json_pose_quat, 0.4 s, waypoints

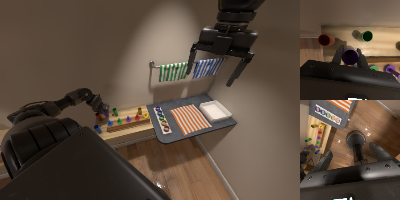R 453 56 618, 0 0 -100, 0 -100 0, 110. L 352 663 122, 27 21 -94, 61 -79 -1, 37. Base. Head 35 44. Camera 118 47 780, 60 41 -69, 57 -82 0
{"right": {"position": [0.453, 0.056, 0.618], "rotation": [0.000, 1.000, 0.000, 0.000], "gripper": 0.110}, "left": {"position": [0.352, 0.663, 0.122], "rotation": [0.059, -0.932, -0.319, -0.164], "gripper": 0.037}, "base": [0.000, 0.000, 0.000], "head": [0.603, 0.761]}

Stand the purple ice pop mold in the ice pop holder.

{"left": {"position": [0.388, 0.634, 0.164], "rotation": [0.053, -0.941, -0.292, -0.162], "gripper": 0.033}}
